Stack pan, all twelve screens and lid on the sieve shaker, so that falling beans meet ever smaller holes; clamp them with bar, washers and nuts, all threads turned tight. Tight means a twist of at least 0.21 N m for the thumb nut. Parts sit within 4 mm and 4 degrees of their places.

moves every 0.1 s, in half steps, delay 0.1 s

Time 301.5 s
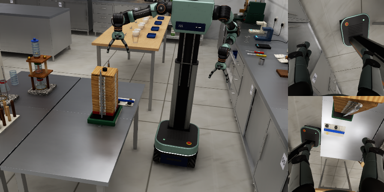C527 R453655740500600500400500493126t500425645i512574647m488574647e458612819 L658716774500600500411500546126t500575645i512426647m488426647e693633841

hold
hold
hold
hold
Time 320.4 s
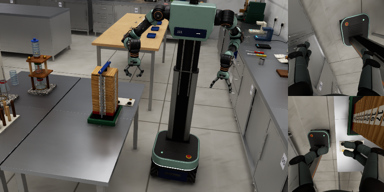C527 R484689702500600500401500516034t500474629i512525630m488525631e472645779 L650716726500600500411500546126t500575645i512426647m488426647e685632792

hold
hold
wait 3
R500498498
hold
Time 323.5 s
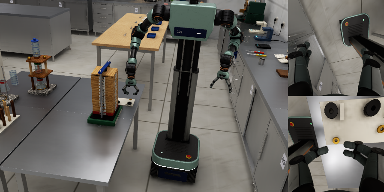C527 R478754760500600500401500516034t500474629i512525630m488525631e489639815 L650716726500600500411500546126t500575645i512426647m488426647e685632792

hold
hold
hold
R498500498
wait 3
R500514500
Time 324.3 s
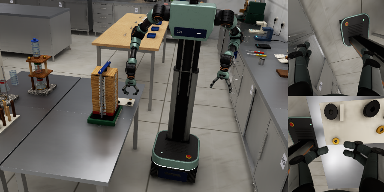C527 R478754759500600500401500516034t500474629i512525630m488525631e489639814 L650716726500600500411500546126t500575645i512426647m488426647e685632792

R500528500
R500534498
R500534498
R500530500
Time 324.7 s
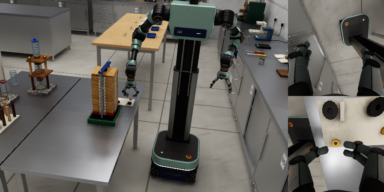C527 R478758759500600500401500516034t500474629i512525630m488525631e492643813 L650716726500600500411500546126t500575645i512426647m488426647e685632792

R502522500
R500516498
R500512500
R500508500
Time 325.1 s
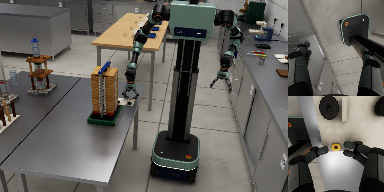C527 R478764759500600500401501516034t500474629i512525630m488525631e495647810 L650716726500600500411500546126t500575645i512426647m488426647e685632792

R500506498
R500504500
R500502500
hold
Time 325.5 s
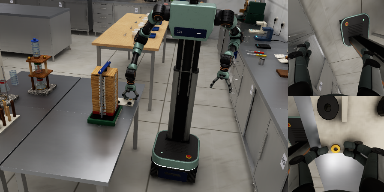C527 R478766759500600500401500516034t500474629i512525630m488525631e496648809 L650716726500600500411500546126t500575645i512426647m488426647e685632792

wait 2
R500500500
R500506500
R500510498
R500498500m500501501
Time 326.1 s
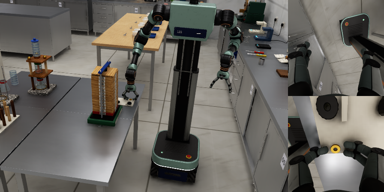C527 R478766759500600500401500516034t500474629i512525630m488525630e496648809 L650716726500600500411500546126t500575645i512426647m488426647e685632792

Rt500499501i500501501
hold
R500500498
hold
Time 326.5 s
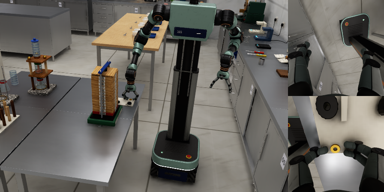C527 R478766760500600500401500516035t500473630i512525630m488525630e496648809 L650716726500600500411500546126t500575645i512426647m488426647e685632792

hold
Rt500506500i500495500m500495500
hold
Ri500495500m500495500
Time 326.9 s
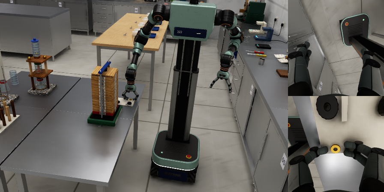C527 R478766759500600500401500516034t500474630i512525631m488525631e496648809 L650716726500600500411500546126t500575645i512426647m488426647e685632792

Ri500495500m500495500
Rt500502500i500495500m500495500
Ri500495500m500495500
Rt500503500i500495500m500495500
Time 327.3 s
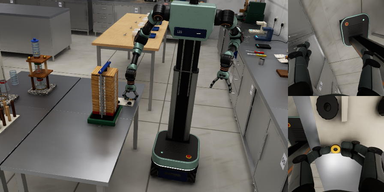C527 R478766759500600500401500516022t500479630i512519631m488518630e496648809 L650716726500600500411500546126t500575645i512426647m488426647e685632792

Rt500504500i500495500m500495500
Rt500504500i500495500m500495500
Rt500499500i500495500m500500499
Ri500495500m500500499
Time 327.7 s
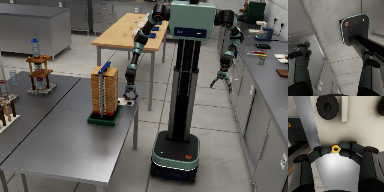C527 R478766759500600500401500516015t500482630i512513631m488515631e496648809 L650716726500600500411500546126t500575645i512426647m488426647e685632792

Ri500498500
Rt500503498i500499499m500497499
Rt500505498
R500494498
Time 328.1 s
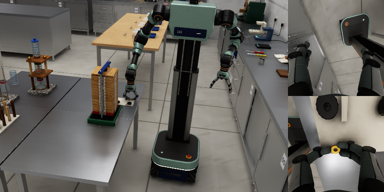C527 R478766759500600500401500516015t500481630i512510631m488515630e496648809 L650716726500600500411500546126t500575645i512426647m488426647e685632792

R500474498502500500500t500503499
R501452494502498502500
R502430482500494502500m500496498
R505416468500492500500
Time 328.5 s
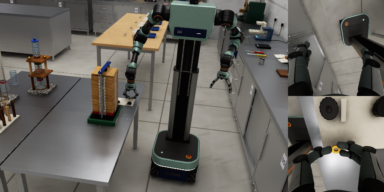C527 R478761759500600500401500515014t500482629i512510630m488515631e494645811 L650716726500600500411500546126t500575645i512426647m488426647e685632792

R506412452500488498500
R507414442500484498500m500495498
R507412438500482500500t500503499
R507414438502482500500i500499500
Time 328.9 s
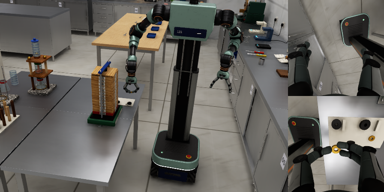C527 R479743750500600500400500506014t500482629i512510630m488515631e483636813 L650716726500600500411500546126t500575645i512426647m488426647e685632792

R507412438502482500500
R507416440500482500500
R507414438500482500500t500502499i500501500
R508414436500482498500
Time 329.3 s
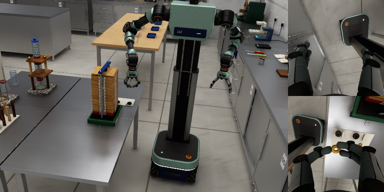C527 R480725737499600500400499493013t500482630i512509630m488515631e471629806 L650716726500600500411500546126t500575645i512426647m488426647e685632792

R507414438500484498500
R507414440500484500500
R509414441500482500500
R509414439500482500500
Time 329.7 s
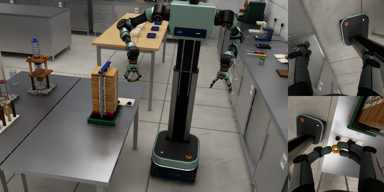C527 R482706724500600500402500481014t500482630i512510630m488515631e460622796 L650716726500600500411500546126t500575645i512426647m488426647e685632792

R509414439500482500500
R507414440500482500500
R508420444500484500500
R507428448500486500500i500499499
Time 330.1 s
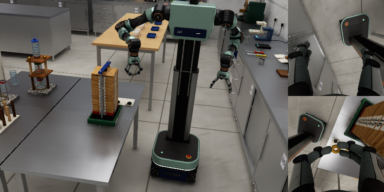C527 R483688711499600500405500468014t500482630i512510630m488515631e459626786 L650716726500600500411500546126t500575645i512426647m488426647e685632792

R507442459500488500500t500503499m500495497
R504460472500492500500
R503480488500496500500
Rt500502499i500500501m500496498
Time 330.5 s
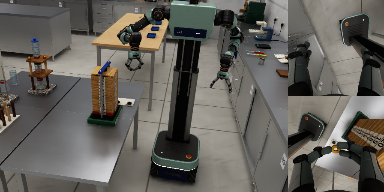C527 R485676702500600500409500460014t500482630i512510629m488515631e464637776 L650716726500600500411500546126t500575645i512426647m488426647e685632792

hold
hold
hold
hold
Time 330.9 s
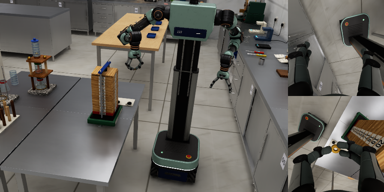C527 R485675702500600500409500459014t500482630i512510630m488515631e464638775 L650716726500600500411500546126t500575645i512426647m488426647e685632792

hold
hold
Rt500503498m500495497
Ri500499499
hold
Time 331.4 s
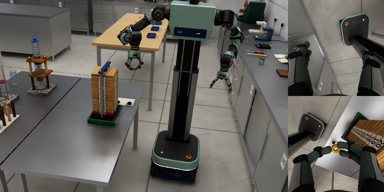C527 R485675702500600500409500459014t500481630i512510630m488515631e464638775 L650716726500600500411500546126t500575645i512426647m488426647e685632792

hold
hold
B504503495
B510509486
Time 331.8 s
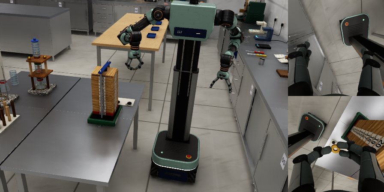C527 R485675702500600500409500459014t500481630i512510630m488514630e464638775 L650716726500600500411500546126t500575645i512426647m488426647e685632792

B517515476
B524521468
B530526460
B536531452
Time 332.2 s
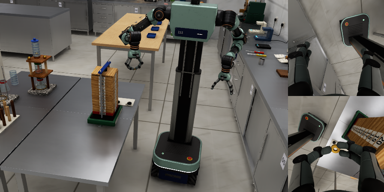C527 R484675702500600500406500465014t500481630i512510630m488514630e469638775 L651716716500600500414501551126t500575645i512426647m488426647e691632779

Rt500504498i500500501m500496498 B541534445
B546537439
B549539434
B553542429
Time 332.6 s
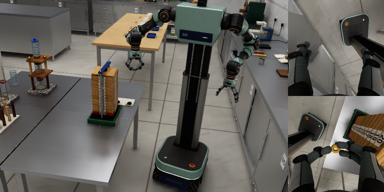C527 R485675699500600500402500480014t500481630i512510630m488514630e481638774 L652716686500600500423500564126t500575645i512426647m488426647e701632743

B556544426
B556544427
B556545425
B556545425
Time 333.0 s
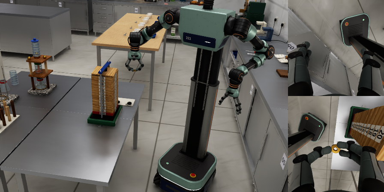C527 R485675695500600500400500501014t500481630i512510631m488514630e496638770 L645716647500600500439500579126t500575645i512426647m488426647e704632693

B554543428
R499500504 B553542430
B548538436
B544536440
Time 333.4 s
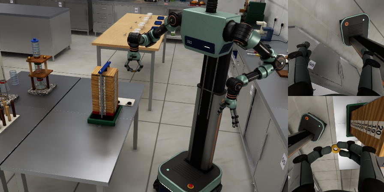C527 R483675692500600500403500522014t500481630i512510631m488514630e511638763 L630716611500600500457500590126t500575645i512426647m488426647e698632643

B538532448
B533528455
B527523463
B522518470
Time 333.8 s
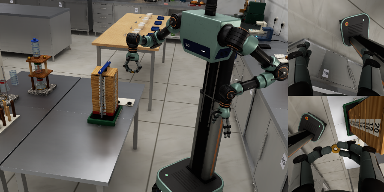C527 R481675689500600501407500538014t500481630i512510631m488514630e520638756 L613716586500600500472500596126t500575645i512426647m488426647e686632607

B515513479
B507507490
hold
hold
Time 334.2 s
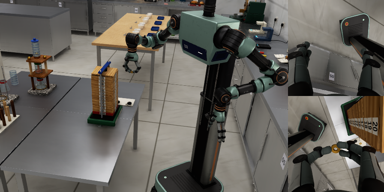C527 R480675688500600501410500544014t500481630i512510631m488514630e524638752 L605716577500600500478500598126t500575645i512426647m488426647e679632593

hold
hold
hold
hold
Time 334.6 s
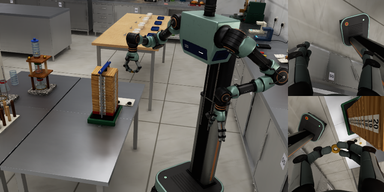C527 R481675690500600500410500544014t500481630i512510631m488514630e524638752 L606716578500600500478500598126t500575645i512426647m488426647e679632594

hold
hold
hold
R502474502
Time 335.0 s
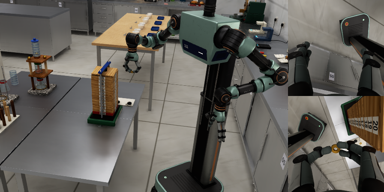C527 R481675689500600500410500544014t500481630i512510631m488514630e524638752 L606716577500600500478500598126t500575645i512426647m488426647e679632593

R500450500
R498434500
R492432500500498500500
R474450507500496500500
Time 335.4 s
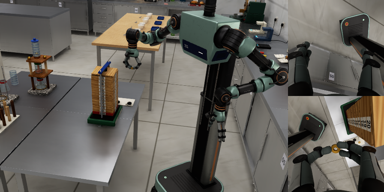C527 R481667689500600500410500544014t500481630i512510631m488515630e519631755 L606716578500600500478500598126t500575645i512426647m488426647e679632593

R452474514498492500500
R432492530498488500500
R423500544500486500500
R425502553502486500500
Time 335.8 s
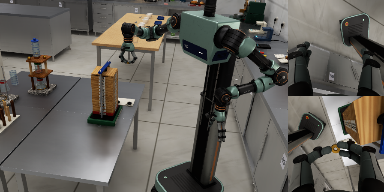C527 R471660693500600500408500538014t500481630i512510631m488515630e513624756 L606716578500600500478500598126t500575645i512426647m488426647e679632593

R428500558500486502500i500500499
R431500563500484502500t500504498i500499499
R430502569500484502500i500500499
R429502570500484502500
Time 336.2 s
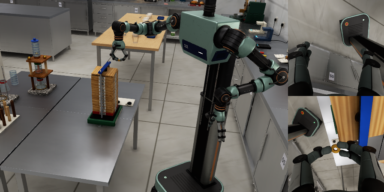C527 R455660705500600500404500528014t500481630i512510630m488515630e512616759 L606716578500600500478500598126t500575645i512426647m488426647e679632593

R434502569502484500500
R447502556502488500500i500499500
R463502537502492500500t500505498m500495498
R484498519502496502500
